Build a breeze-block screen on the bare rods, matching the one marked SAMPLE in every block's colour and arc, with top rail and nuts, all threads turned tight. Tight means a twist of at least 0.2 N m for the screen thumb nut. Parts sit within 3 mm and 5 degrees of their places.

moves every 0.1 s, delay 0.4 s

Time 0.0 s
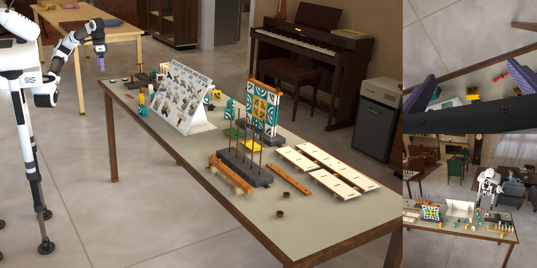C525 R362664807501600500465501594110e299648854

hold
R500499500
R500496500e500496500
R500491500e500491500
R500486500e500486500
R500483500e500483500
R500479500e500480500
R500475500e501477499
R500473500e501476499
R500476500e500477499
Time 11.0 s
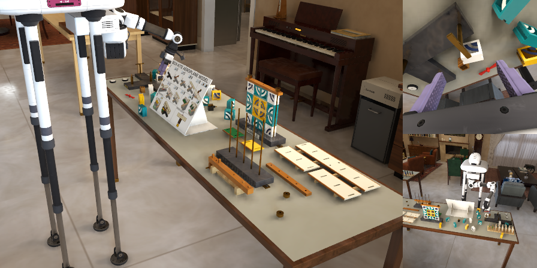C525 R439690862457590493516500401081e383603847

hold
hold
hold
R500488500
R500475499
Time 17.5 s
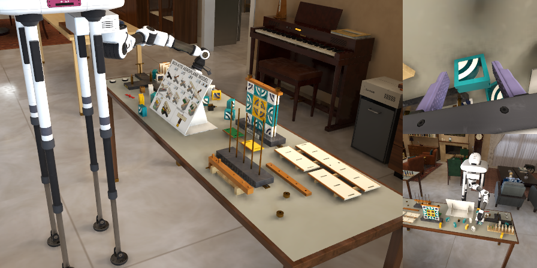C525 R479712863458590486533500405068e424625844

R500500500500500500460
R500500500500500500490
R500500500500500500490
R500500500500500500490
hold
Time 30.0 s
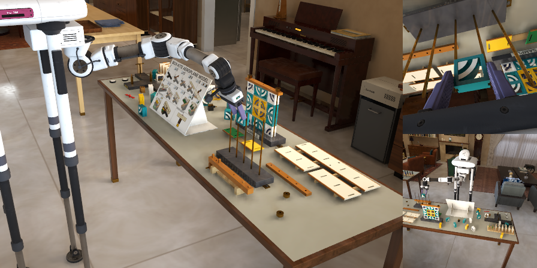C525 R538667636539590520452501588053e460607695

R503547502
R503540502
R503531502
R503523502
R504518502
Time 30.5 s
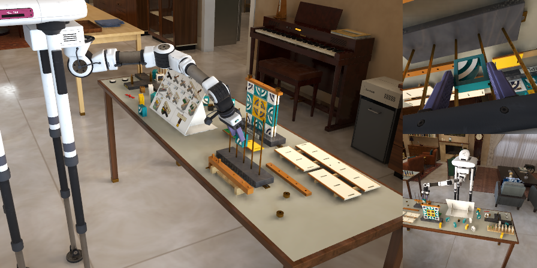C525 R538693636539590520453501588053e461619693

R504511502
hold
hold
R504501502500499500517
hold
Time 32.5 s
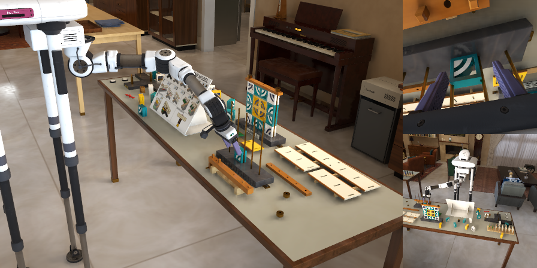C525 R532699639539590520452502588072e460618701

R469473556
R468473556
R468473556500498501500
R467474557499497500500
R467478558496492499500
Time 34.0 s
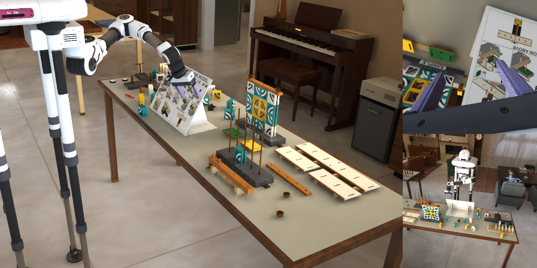C525 R485670718539591515414530541081e396600773

R466500559479458495500
R465500559479458495500
R465501559479458496500e444524491
R465501559479458497500
R465500559479458497500
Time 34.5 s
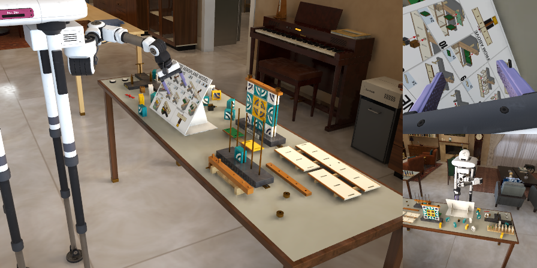C525 R468670748540591510417540461081e359611778

R465500559479458498500
R465500559479458498500
R466500559479458499500
R466499559479458499500
R466499558479458500500
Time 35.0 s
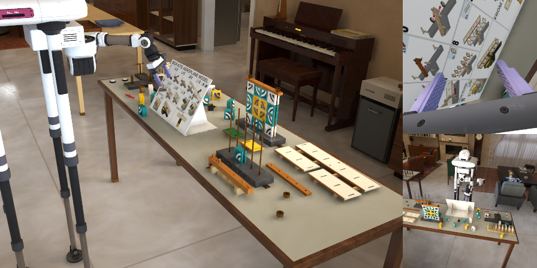C525 R450670779540591504472517406081e335620772

R466500558479458500500
R469502554479456501500
R472505548478454502500
R478508539477453502500
R483511530477453503500
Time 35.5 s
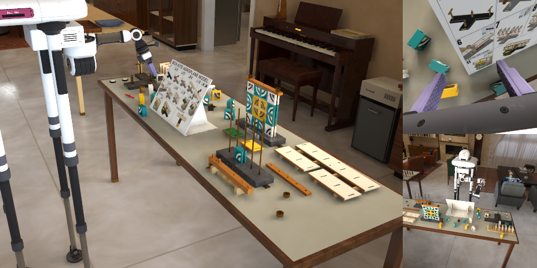C525 R433670809540592498543479412081e329622770

R488514520477453503500
R492517514477453504500
R495520508476453505500
R499521503476454505500
R501523500476454506500
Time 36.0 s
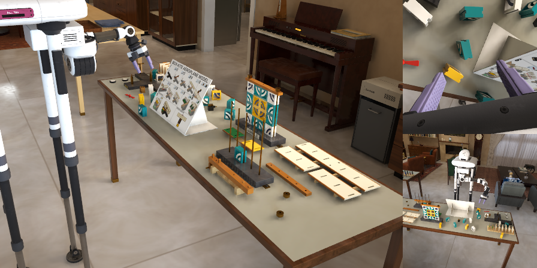C525 R421674829540591493590459483081e333622771

R502526498477455507500
R505527497480460506500
R508527497484468505500
R509525497489479503500
R510521496494490502500
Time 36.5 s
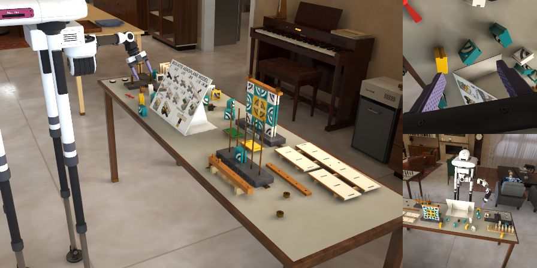C525 R419685832541590486570479568081e336623773

R507513497
R503504499500499500500
hold
hold
R500500500
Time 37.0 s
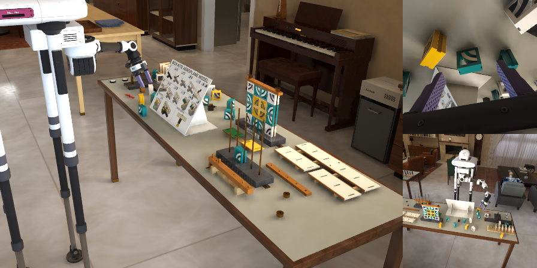C525 R424697830541590483538500592081e340627774

R502505498500501500487e502506501
R506513495e502509500
R510519492500502501500e506512501
R512521492e508510502
R512520493
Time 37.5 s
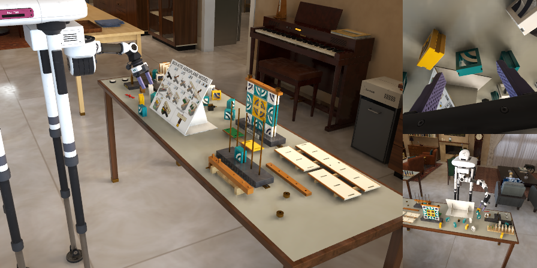C525 R424698830541590484537500593081e340628774

R510519495
R507513497
hold
hold
hold
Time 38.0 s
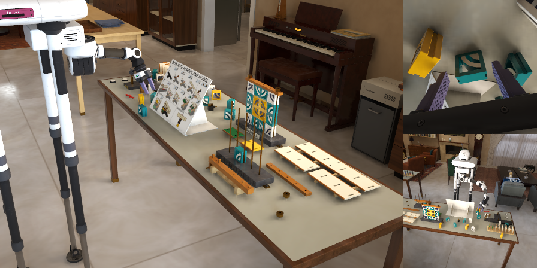C525 R429708826540590483539500592068e343633775

R500500500500501500460
R500500500500501500460
R500500499500500500460
hold
R500500500500500500460
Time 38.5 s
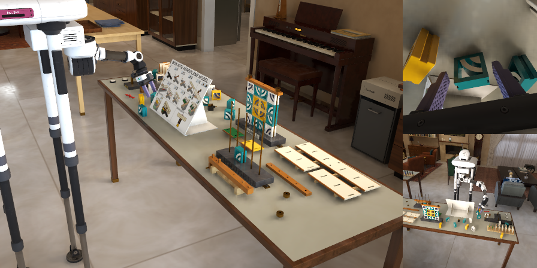C525 R430709826540590483539500592068e344634775

R500500501500500500490
R500500500500500500490
R500500500500500500490
hold
hold
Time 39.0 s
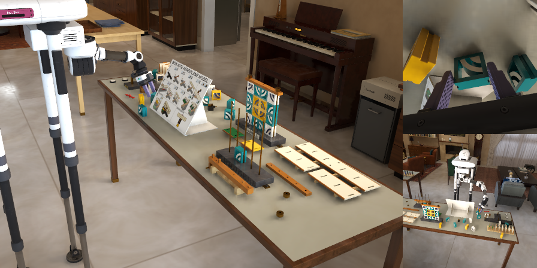C525 R430709825540590483540500592053e344634775

hold
hold
R500488500502502499500
R500475500503505499500
R500464500506511498500
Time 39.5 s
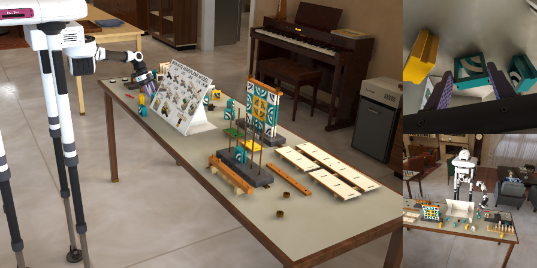C525 R430709825540590483540500592053e344634775

R500461500508516497500
R500459500511521496500
R501455500513526496500
R501446500516533495500
R500437500519539495500
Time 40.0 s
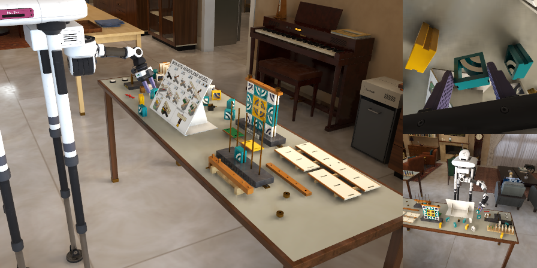C525 R430697826540590484552492585053e342628775

R500432500522543495500
R501432498522544495500
R504434494522546495500
R508439487523547495500
R516448475523547496500
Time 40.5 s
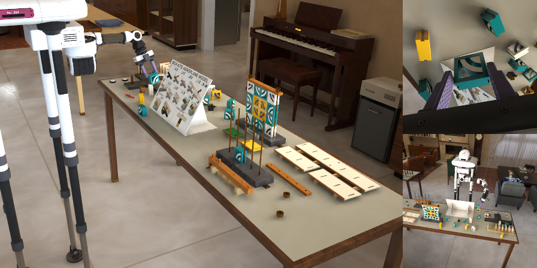C525 R430672826539591488585469544053e339616774

R522460462523545497500
R529476451520540498500
R532488445517535499500
R534497442515532499500
R534500441514530499500
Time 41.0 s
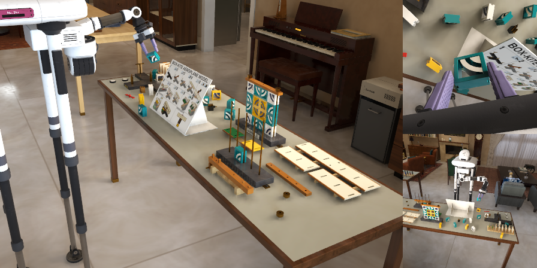C525 R434642819539592494582462457053e339606772

R534501440514529500500e517500506
R534500441514529500500e524498507
R535500441514529500500e528493506
R535500441513529500500e533489505
R534500440514529501500e538489505
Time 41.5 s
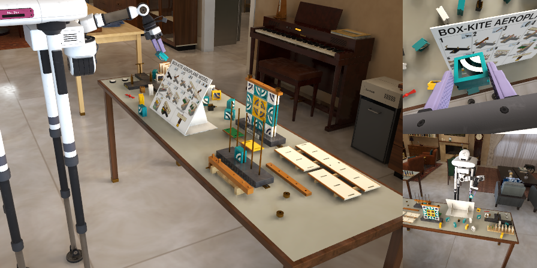C525 R452638788539592500536485408053e343604773

R534500440514529501500e543487503
R534499441514529501500e547484500
R534499441514528502500e551485498
R534499441514529502500e555485494
R534500440514529502500
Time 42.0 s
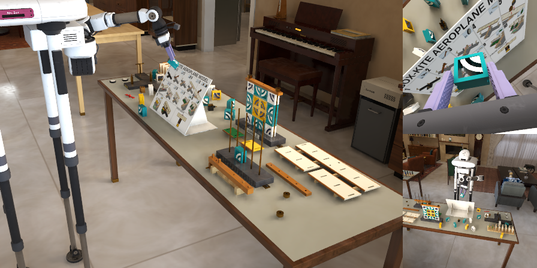C525 R468638760539592503491507401053e361599776

R534500441514529502500e563497488
R534499440514529502500e566503485
R534499441514529502500
R534499441514528503500e564499472
R534499440514528503500e564504467
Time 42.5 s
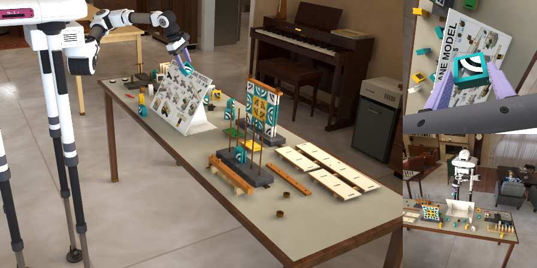C525 R485638730538592507444529422053e390592772

R534500440514529503500e560503462
R534499441514529503500
R533498441514529504500
R533498440514528504500
R534499440514528504500
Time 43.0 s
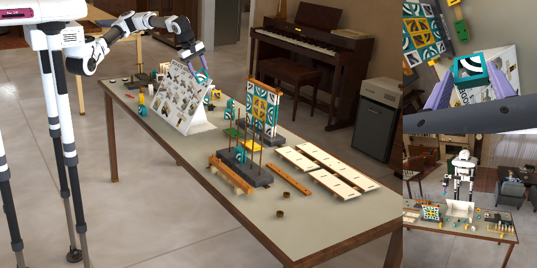C525 R504638697538592511412539474053e422593757

R534499441513529504500
R534498441513529505500
R534498441514529505500
R533498442513528505500
R528499449511524504500
